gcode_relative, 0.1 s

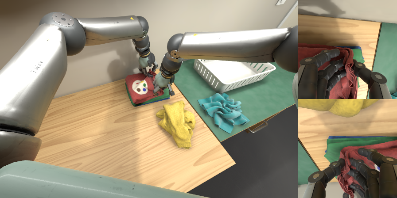R 612 30 78, 24 14 -96, -52 86 0, 4, tips 0 -13 145, 23 31 146, 0 9 149, -23 2 145. L 733 109 79, 19 -18 -97, 51 -82 25, 6, tips 0 13 145, 23 -25 146, 0 -10 149, -23 -3 146. Base. Head 10 52. Camera 130 14 600, 60 11 -79, 17 -99 0

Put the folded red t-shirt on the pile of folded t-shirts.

T1 G91 G1 X0.1 Y-0.2 Z1.0 A-0.2 B0.4 C0.0 S11.8
T1 M100 (thumb) 0.0 -5.0 0.5
T1 M100 (index) 0.0 -2.4 -0.4
T1 M100 (middle) 0.0 5.7 0.0
T1 M100 (ring) 0.0 5.9 -0.1
T2 G91 G1 X0.2 Y-0.5 Z0.7 A0.0 B0.0 C0.0 S9.7
T2 M100 (thumb) 0.0 4.1 1.0
T2 M100 (index) 0.0 1.1 0.0
T2 M100 (middle) 0.0 -5.1 0.4
T2 M100 (ring) 0.0 -5.1 0.3
